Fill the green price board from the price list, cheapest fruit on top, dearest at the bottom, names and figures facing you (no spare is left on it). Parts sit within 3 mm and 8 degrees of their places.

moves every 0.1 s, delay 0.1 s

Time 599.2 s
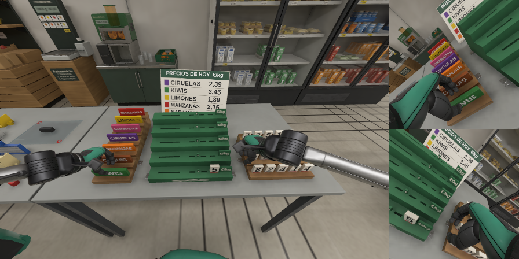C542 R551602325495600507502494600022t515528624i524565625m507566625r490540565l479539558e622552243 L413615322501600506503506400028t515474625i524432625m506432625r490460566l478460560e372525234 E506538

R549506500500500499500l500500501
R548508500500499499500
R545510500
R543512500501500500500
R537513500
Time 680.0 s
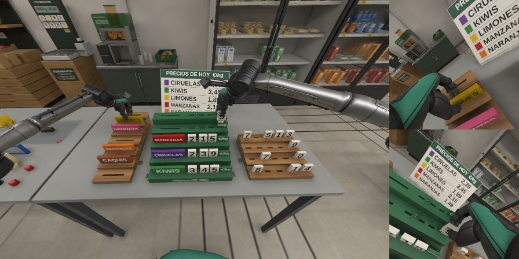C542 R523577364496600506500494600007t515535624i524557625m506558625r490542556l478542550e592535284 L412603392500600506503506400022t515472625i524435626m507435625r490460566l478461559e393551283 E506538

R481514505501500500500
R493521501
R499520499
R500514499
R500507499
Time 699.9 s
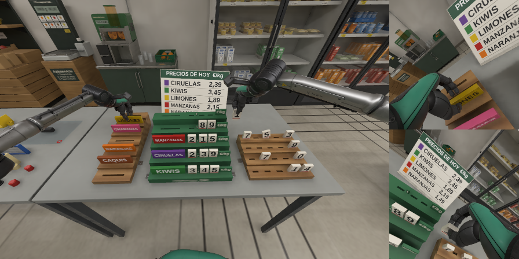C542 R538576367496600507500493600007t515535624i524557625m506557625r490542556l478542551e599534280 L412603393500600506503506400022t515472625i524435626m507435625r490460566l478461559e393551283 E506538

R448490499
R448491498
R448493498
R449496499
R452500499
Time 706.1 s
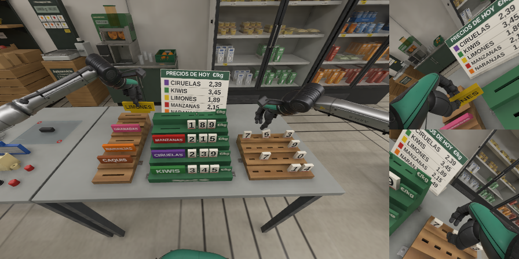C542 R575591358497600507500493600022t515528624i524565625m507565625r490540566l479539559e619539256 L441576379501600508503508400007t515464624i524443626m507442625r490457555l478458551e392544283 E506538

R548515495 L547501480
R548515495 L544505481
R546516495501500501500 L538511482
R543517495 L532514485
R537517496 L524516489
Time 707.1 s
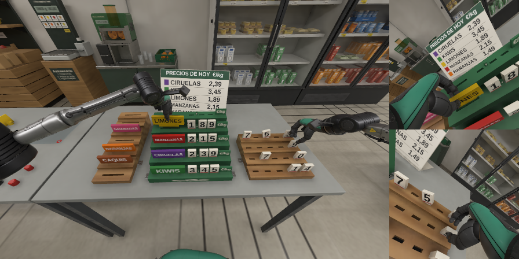C542 R614609354496600508501492600022t515528624i524565625m507565625r490540566l479539559e623542245 L471586366501600507502507400007t515464624i524443626m507442625r490457555l478458551e400550290 E506538

R500506500 L500500500
hold
hold
hold
L499500499501498497500
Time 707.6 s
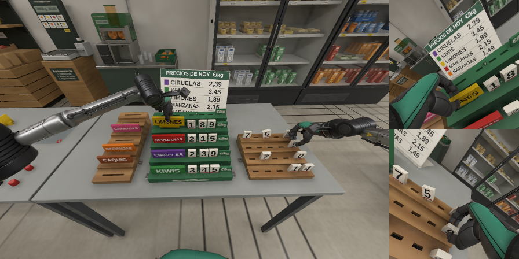C542 R614611354496600508501492600022t515528624i524565625m507565625r490540566l479539559e623543245 L471587366501600507502507400007t515464624i524443626m507442625r490457555l478458551e400550290 E506538

L499501499501497494500
L499503500501498495500
L498504500
L497504500500500499500
L498503500
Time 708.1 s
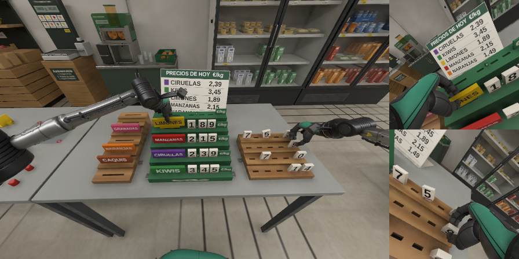C542 R614611354496600508501492600022t515528624i524565625m507565625r490540566l479539559e623543245 L470588366507599508506508400007t515464624i524443626m507442625r490457555l478458551e398552288 E506538

L500503499500500502500
L501505499500500504500
L502507500500500504500
L501508501
L499508500
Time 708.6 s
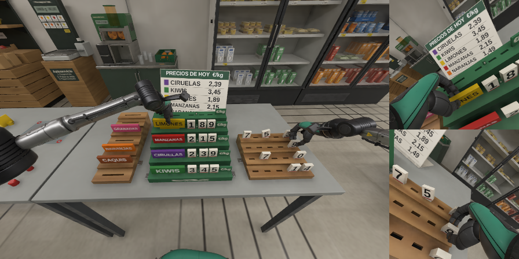C542 R614611354496600508501492600022t515528624i524565625m507565625r490540566l479539559e623543245 L471590366503600509505509401007t515464624i524443626m507442625r490457555l478458551e400552289 E506538

L498508500
L497507500
L499502500500500500500
hold
hold
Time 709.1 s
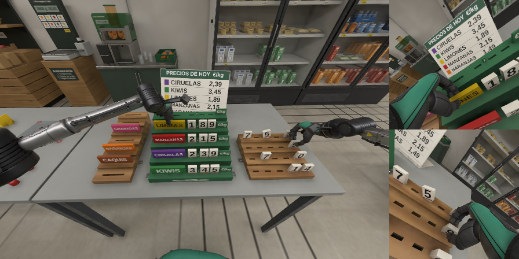C542 R614611354496600508501492600022t515528624i524565625m507565625r490540566l479539559e623543245 L471592366503600509505508400007t515464624i524443626m507442625r490457555l478458551e400553289 E506538

R501501500t500502500i500498500m500497500 L500500500t502488496i498508497m499506497
R501502501499501499500t500504500i500496500m500495500 L500499500t501496499i499503499m500502499
R501502501t500504500m500495500 L500498500t500501500i500499500m500499500
R500501500500500500500t500504500i500496500m500495500 L500495500t500501500i500498500
R500501499t500504500i500496500m500495500 L500490500t500501500i500498500m500498500e500493502
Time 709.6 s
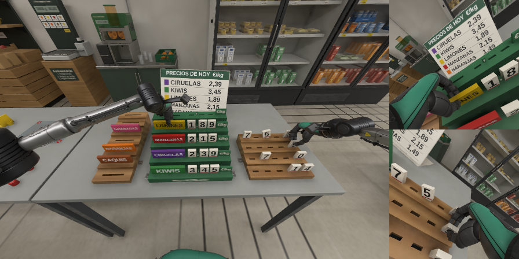C542 R615612355497600507501493600012t515533624i524561625m507560625r490540566l479539559e623543246 L471591365502600508505508400011t515466624i524441626m507440625r490457555l478458551e400553289 E506538

Rt500504500i499496500m500495500 L499485500t500502500i500498500m500497500
Rt500499500i499496500m500500499 L493482498t500505500i500494500m500495500r500501501l500501501
Ri500495500 L485481496r500501502
R500500500t500507498i500499499m499496498 L471487493r500502506l501502505
Rt501515496i499497498m499492498r500500497l500501498 L459496489499501501500r500501504l501501504
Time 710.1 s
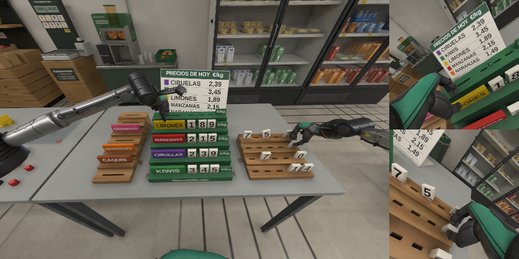C542 R615612355497600507501493600009t515533624i524557626m507558625r490540566l479539559e623543246 L464583364502600509505509401021t514471624i524435626m507435625r490458558l478460553e395548285 E506538

R500498500t501519494i498495497m499491497l501500497 L453504487i500500499r500501506l501501506
R499494500t501516495i498493498r500500497l501500497 L452508488r500501505
R499488500r500500497l501500498 L453513488r500501504l501501503
R497482501m500491496l500500498 L454515488499501500500
R489476503r500500497l500500498 L454518488499501501500r500500501l500500501
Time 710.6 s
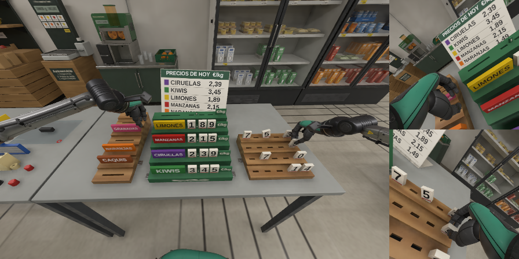C542 R614606355497600507501493600007t515535624i523557625m507557625r490540561l479539555e623542245 L436589357502600507503507400021t514471624i524435625m507435625r490460565l479461559e380544267 E506538

R479472506 L456521489
R468470509r500501497l500501498e497491510 L459523489
R460470511e496490512 L462525490500501500500
R456472512 L468525492
R454475512r500501498l500501498 L476526494
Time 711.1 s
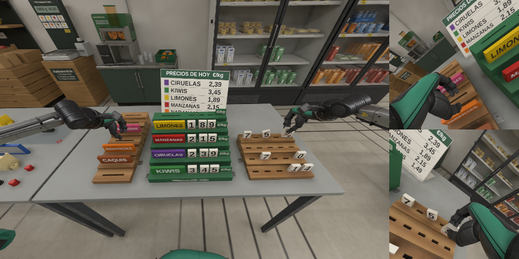C542 R597592359497600507501493600007t515535624i523557625m507557625r490541558l479540553e622538251 L418601352501600507502507400021t514471624i524435625m507435625r490460566l479461560e374538252 E506538

R453475513 L484522497
R453478512 L490521497
R452479512r499502499l500501499 L496517498
R452479513 L499512499
R451481513 L500507500
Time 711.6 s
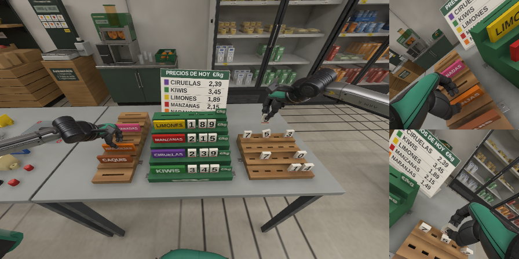C542 R571580366497600507501493600007t515535624i523557625m507557625r490543555l478542551e614535264 L412611350501600507502507400021t514471624i524435625m507435625r490460566l479461560e373539251 E506538

R451482513
R450483512e474490528
R450483512e472489526
R450485513
R450487513
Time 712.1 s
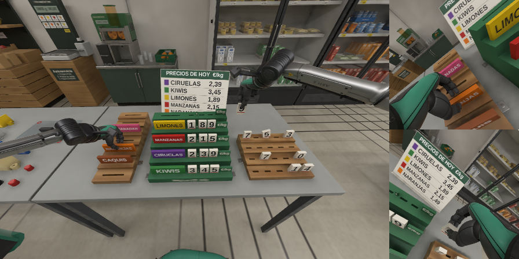C542 R543571373496600506501494600007t515535624i523557625m507557625r490543555l478542550e599531280 L412612351501600507502507400021t514471624i524435625m507435625r490460566l479461560e374539251 E506538

R450490512
R452492512
R458498510
R465504508
R479514505
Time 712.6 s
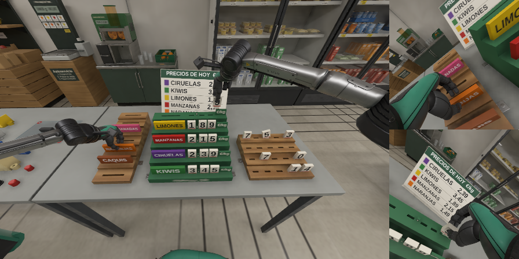C542 R519569379496600506501494600007t515535624i523557625m507557625r490543555l478542550e580529290 L413612351501600507502507400021t514471624i524435625m507435625r490460566l479461560e374540251 E506538

R492521501t500515495i500494498m499490496
R500521499
R501514500
R500507500
hold
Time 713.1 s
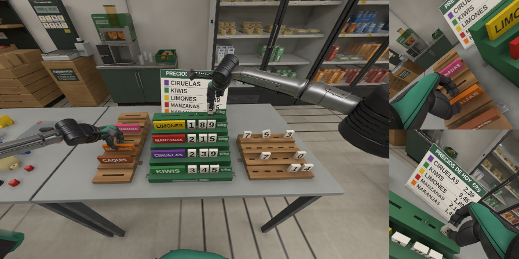C542 R517578380496600506501494600007t515535624i524557625m507556626r490543555l478542550e578533291 L412612351501600507502507400021t514471624i524435625m507435625r490460566l479461560e373539251 E506538

hold
hold
R501499502499497499500
R501499504498495497500
R499500503498496498500
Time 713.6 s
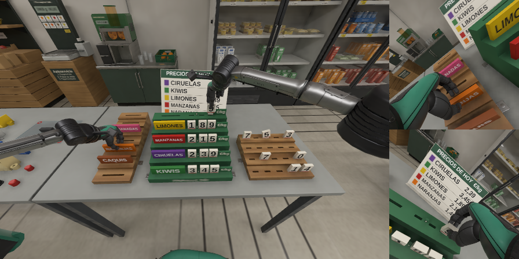C542 R517578380498600505497495600007t515535624i524557625m507556626r490543555l478542550e577533291 L412612351501600507502507400021t514471624i524435625m507435625r490460566l479461560e373540251 E506538

R499503501i499495498m498490495
R500504500
R501505500
R500506499
R500506499
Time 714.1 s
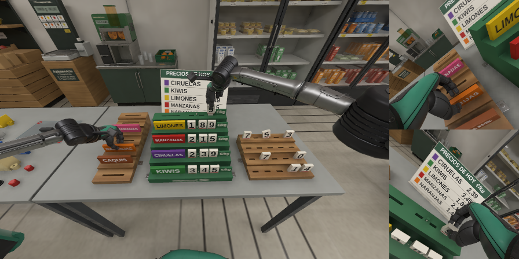C542 R517581381498600504495496600007t515535624i524557625m506556626r490543555l478542550e577534291 L413612351501600507502507400021t514471624i524435625m507435625r490460566l479461560e374540251 E506538

R500506500
R500506500
R500504500
hold
hold
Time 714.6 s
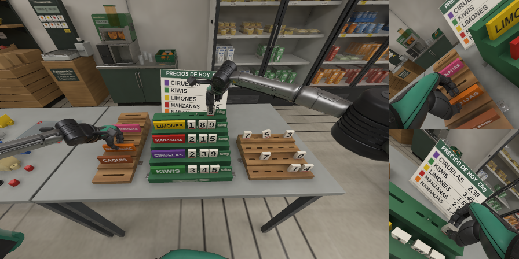C542 R517583381498600504495496600007t515535624i524557625m506556626r490543555l478542550e577535291 L413612351501600507502507400021t514471624i524435625m507435625r490460566l479461560e374540251 E506538

hold
hold
R500501500
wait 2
R500500500t499507498i499497499m500495497
R500499500t500499500i500499500m500499500
R500498500i500501500m500501500
R500495500t500499500i500502500m500502500
R501490500t500499500i500503500m500502500
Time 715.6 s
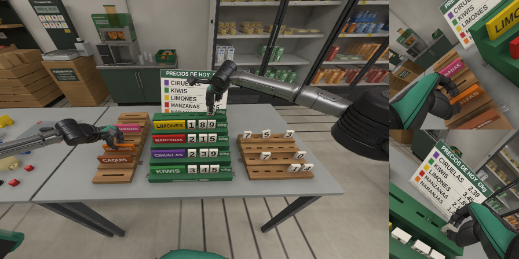C542 R517582381498600504495496600011t515532625i524559625m506558626r490543555l478542550e577534291 L413612351501600507502507400021t514471624i524435625m507435625r490460566l479461560e374540251 E506538

R502485499t500498500i500503500m500503500
R508481496t500495500i500505500m500507500r500498504l501498503
R516480491t500497500l500499503
R529488484i500503500r500498507l501498505
R540497479l500499503
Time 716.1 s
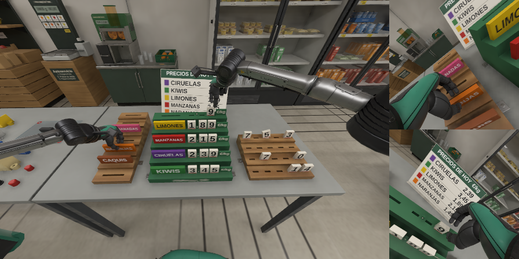C542 R524574377499600504495496600021t515529625i524564625m506565626r490541560l478540554e585531288 L413613351501600507502507400021t514471624i524435625m507435625r490460566l479461560e374539251 E506538

R545505476500501500500r500500504l501498503
R546509474500501501500r500500502l501499503
R546512474r500500502
R545514475r500500502
R545516475499501500500l500500501
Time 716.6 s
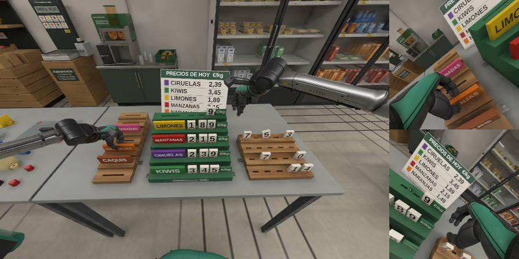C542 R549579364498600506497494600022t515528625i524565625m506565626r490540565l479538558e607534272 L413612351501600507502507400021t514471624i524435625m507435625r490460566l479461560e374540251 E506538

R545516475
R545517475500501501500l500501501
R544518475500501501500
R544519475
R543519475500501500500
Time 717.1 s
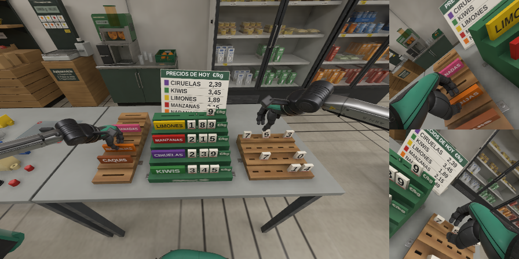C542 R573588350498600506499494600022t515528625i524565625m506565626r490541566l479539560e621537251 L412612351501600507502507400021t514471624i524435625m507435625r490460566l479461560e374539251 E506538

R543520476
R543521476500501501500
R542522476
R542523476500501501500
R540523478
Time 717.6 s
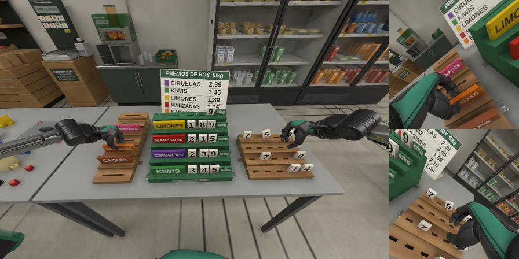C542 R596600337497600507500493600022t515528625i524565625m506565626r490541566l479539560e627538231 L412612351501600507502507400021t514471624i524435625m507435625r490460566l479461560e374539251 E506538

R537523479
R533523481
R528521484
R520520488
R514519492
